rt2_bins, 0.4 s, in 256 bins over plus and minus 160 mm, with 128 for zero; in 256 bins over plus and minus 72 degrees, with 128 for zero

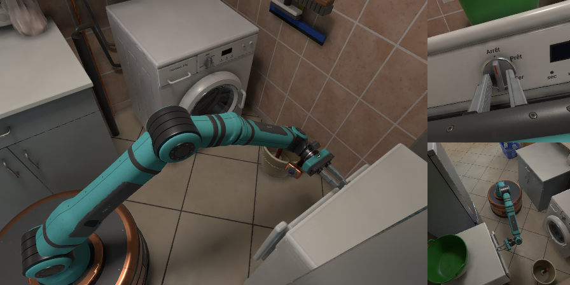R 818 659 755, 90 -44 0, -44 -90 0, 24. Camera 595 36 1554, -24 55 -80, 88 48 6

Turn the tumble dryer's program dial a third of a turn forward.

0 129 128 128 127 128 128 255
